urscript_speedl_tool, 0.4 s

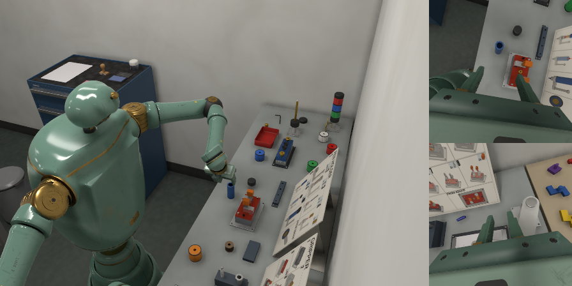R -136 999 445, 69 67 -28, -37 -1 -93, 29. L 4 957 1062, 16 89 42, 93 1 -37, 69. Base. Camera 1157, -2 59 81, 100 4 0

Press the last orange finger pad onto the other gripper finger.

halt
